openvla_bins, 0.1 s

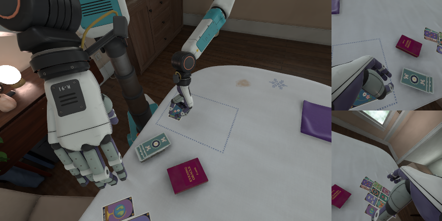R -90 61 273, 10 59 80, 27 76 -59, 93, tips 15 -10 122, 21 103 119, 4 105 123, -13 105 119, -28 101 98. L 37 14 665, -58 68 46, -80 -58 -16, 15, tips 15 -33 121, 24 -62 123, 6 -62 122, -9 -32 78, -18 -33 70. Camera 659, -10 -59 -80

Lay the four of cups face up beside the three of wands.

128 128 128 128 128 128 255 128 128 128 128 128 128 128 128 128 128 128 128 128 128 128 126 133 127 135 116 124 41 128 128 128 128 128 128 128 128 128 128 128 128 128 128 128
